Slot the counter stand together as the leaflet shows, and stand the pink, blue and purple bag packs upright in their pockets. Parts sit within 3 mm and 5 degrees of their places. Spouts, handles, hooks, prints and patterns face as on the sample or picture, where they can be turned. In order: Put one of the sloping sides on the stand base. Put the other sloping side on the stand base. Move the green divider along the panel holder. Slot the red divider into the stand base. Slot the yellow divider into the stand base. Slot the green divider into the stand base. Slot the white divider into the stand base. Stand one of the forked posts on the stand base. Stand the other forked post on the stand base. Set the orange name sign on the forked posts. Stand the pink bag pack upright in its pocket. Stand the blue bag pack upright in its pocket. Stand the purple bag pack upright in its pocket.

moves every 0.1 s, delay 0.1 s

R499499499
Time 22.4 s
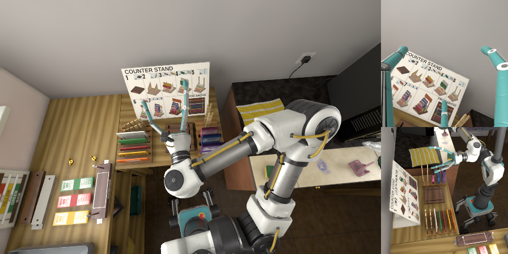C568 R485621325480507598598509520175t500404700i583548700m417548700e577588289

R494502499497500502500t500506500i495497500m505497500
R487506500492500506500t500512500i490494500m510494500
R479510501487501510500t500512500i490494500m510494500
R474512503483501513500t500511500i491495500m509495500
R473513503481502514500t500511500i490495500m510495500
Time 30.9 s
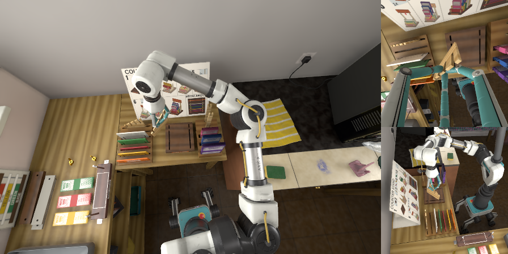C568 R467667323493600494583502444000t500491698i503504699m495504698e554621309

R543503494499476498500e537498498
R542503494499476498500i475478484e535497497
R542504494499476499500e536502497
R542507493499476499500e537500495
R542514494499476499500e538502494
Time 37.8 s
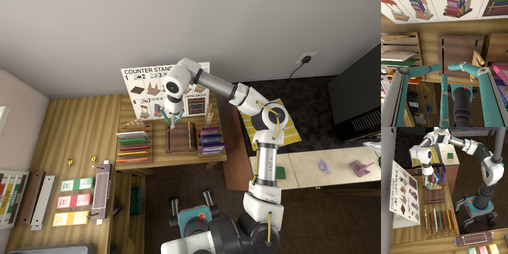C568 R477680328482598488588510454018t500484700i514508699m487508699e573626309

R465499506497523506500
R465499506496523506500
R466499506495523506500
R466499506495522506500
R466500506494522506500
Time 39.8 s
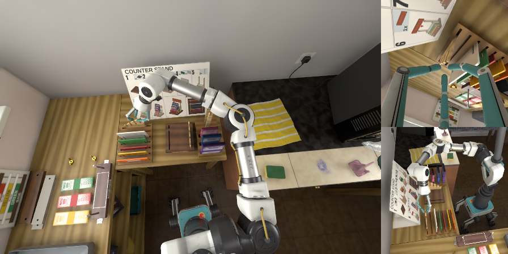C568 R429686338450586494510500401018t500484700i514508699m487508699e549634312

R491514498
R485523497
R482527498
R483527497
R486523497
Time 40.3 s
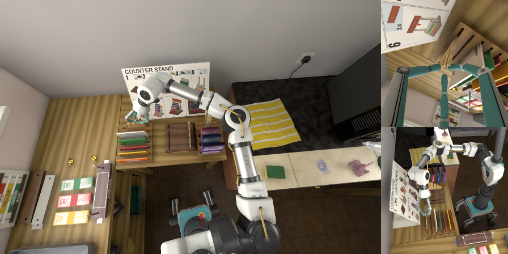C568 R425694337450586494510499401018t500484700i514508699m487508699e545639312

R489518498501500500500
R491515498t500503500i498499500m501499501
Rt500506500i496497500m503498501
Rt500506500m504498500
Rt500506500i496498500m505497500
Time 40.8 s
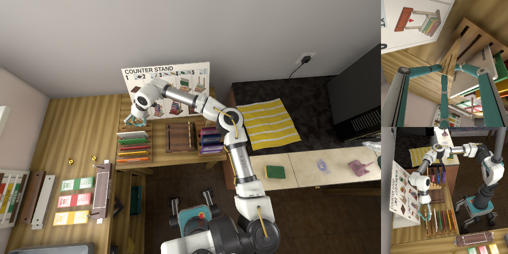C568 R421701337450587495511500401014t500488700i512507699m488507700e542641312

Rt500501500i499500500m505497500
Rm505497499
Rt500500499i501500500m506496499
Rm506496499
Rt500506498i495497498m505496497
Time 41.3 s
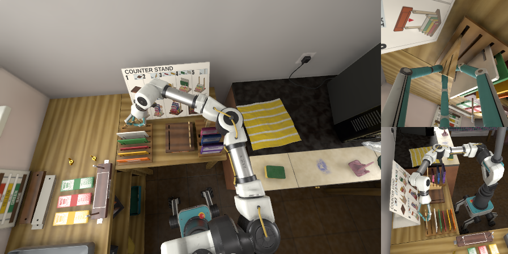C568 R421701337450586495511500401008t500489700i510506700m493505700e542642312

Rt500516494i483490493m515490492
Rt500524490i473484487m525484486
R499493498t500526489i473483485m529481483
R499482498t500524490i475483486
R500467498500499499500
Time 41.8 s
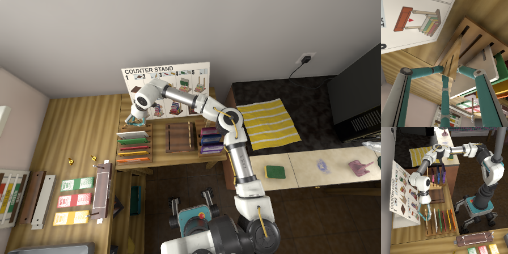C568 R421700337450586495510500401001t500492699i505505698m497505699e542641312

R502454498501497499500
R507447496502494498500
R512444494503489497500
R517448492503485495500m527480484
R520457491503482494500
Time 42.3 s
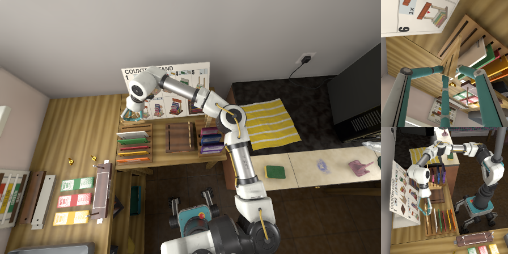C568 R424681336453588493519502402001t500492699i505505698m497505699e541633310

R521467491503480494500
R522476491503479495500
R523483490503478495500
R523488490503478496500
R523491490503478496500
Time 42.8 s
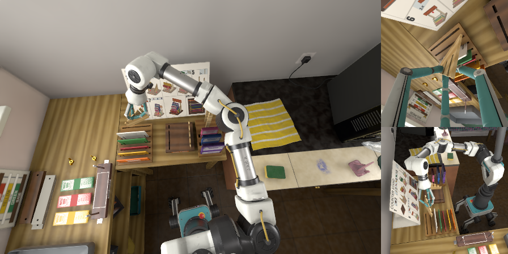C568 R434670332463592485547504412001t500492699i505505698m497505699e540626309

R523493491502478496500
R523494491501478496500i476482486m526479484
R523496490500478496500
R523496490500478497500
R523496490500478497500
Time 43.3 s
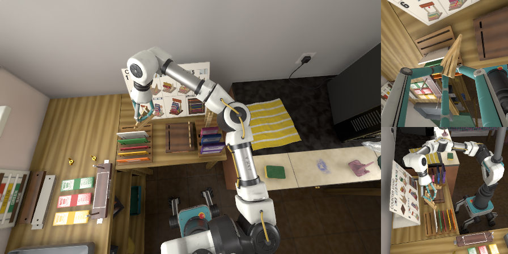C568 R444668328474594476572503431001t500491699i505504698m497504699e542624308

R522496490499478498500
R522496490499478498500
R522497490498478498500
R523498490498478498500
R523500490497478499500
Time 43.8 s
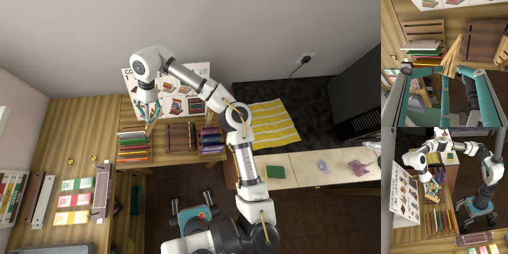C568 R455667324485594469590500457001t500491699i505504698m497504699e543624309

R523502490497478499500
R523506491496478500500e505505502
R523511491496479500500e508502502
R522520491495479501500m525478484e511502502
R521530490495480501500e512505503
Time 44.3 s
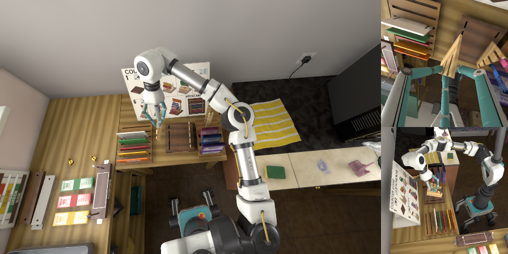C568 R466669320497592461599498487001t500491699i505504698m497504699e545625309

R518539491495483501500e510513505
R513546493496488500500
R508546496498492500500
R504540497
R501528498i477482487m525478484
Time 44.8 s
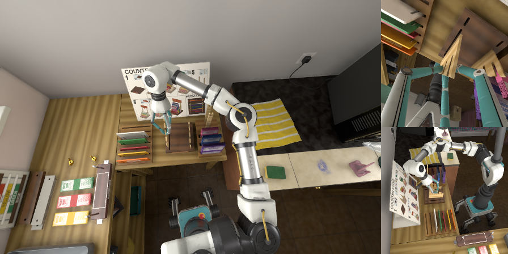C568 R473687317504590456600499508001t500491699i505504698m496504699e550632311

R500515498
hold
hold
hold
R500503498500501500500
R499507497
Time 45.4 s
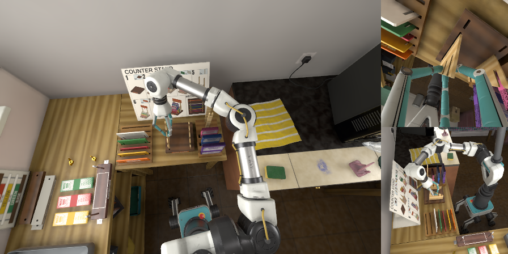C568 R473692317504590456600499509001t500491699i505504698m496504699e551634312

R499508497501502500500
R499507498501501500500
R500505499
R500504498
R500504496
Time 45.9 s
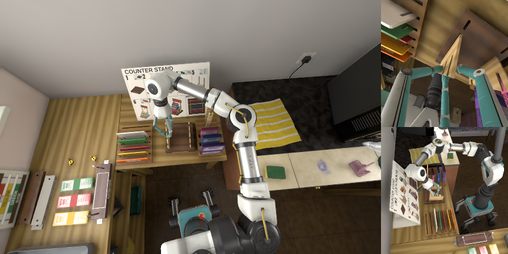C568 R472695316504590457600499507001t500491699i505504698m496504699e552635312

R500504493
R500504492501500500500i478482487m525477484
R500504494
R499505497499500500500
R499505500497500500500
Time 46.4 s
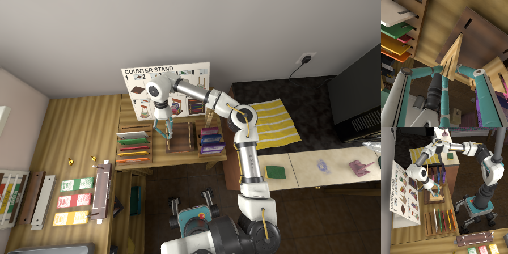C568 R473696315503590457600499507001t500491699i505504698m496504699e553636312

R499507503496500500500
R499507505496500499500
R499506504497500499500
hold
hold
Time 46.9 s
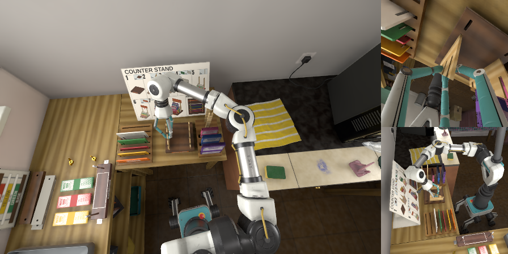C568 R472698316504588453600499507001t500491699i505504698m496504699e551638313

Rt499525490i479482488
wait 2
R500504500498500500500
R500508501496500499500
R500511501
R499511500
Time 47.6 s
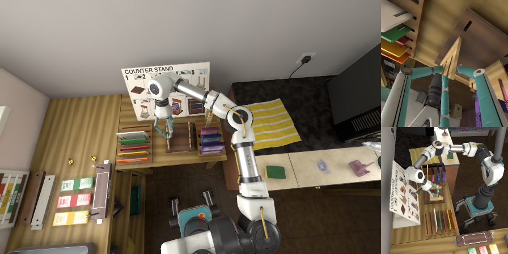C568 R473699317504587451600500507001t500491699i505504698m496504699e550640313

R499508499
hold
Rt499525490i480482489m524476484
hold
hold
R499503498500500500500
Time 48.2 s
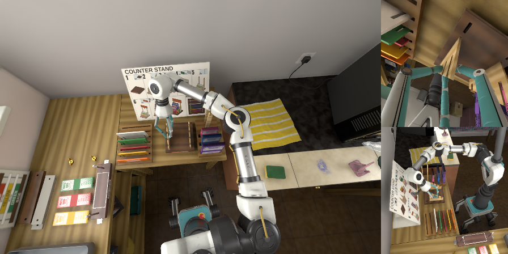C568 R472701318504586449600499507000t500491699i504504698m496504699e549641313

R499501499t499519492i486487492m520483488
R499500499t500506498i495495498m507494497
R499499499t500499500i501500500m499500500
Rt500499500i501501500m499501500
Rt500499500i501501500m499501500
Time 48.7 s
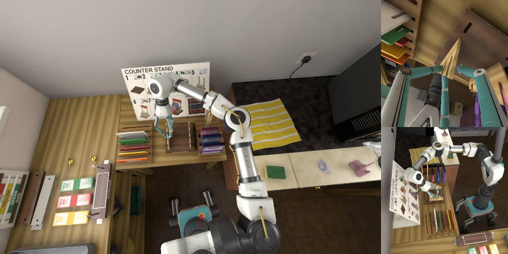C568 R472700317504586449600499507004t500489699i505505698m495505699e549641313

Rt500499500i502501500m498500500
Rt500495500i506502500m494503500
Rt500493500i508503501m490504500
Rt500496500m493503500
R500497500t500501500i502500501m498500500
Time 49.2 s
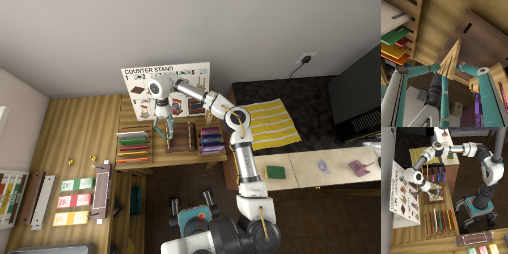C568 R472700317504586449600499507019t500482699i513508698m486509699e549641312

R499489505
R499477511
R498462520
R497452525501499501500
R494451524502496504500
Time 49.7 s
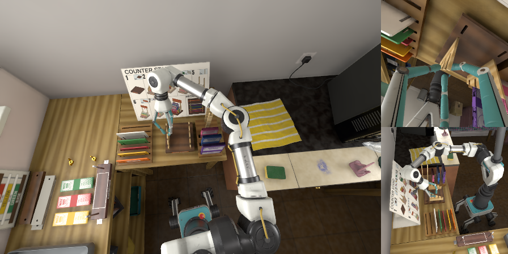C568 R472692322504586449600500507018t500484699i513508699m486508699e546638312

R490457518504493507500
R487471508507489510500
R484484499509486513500
R483493492510483515500e511491500
R483498489510483515500
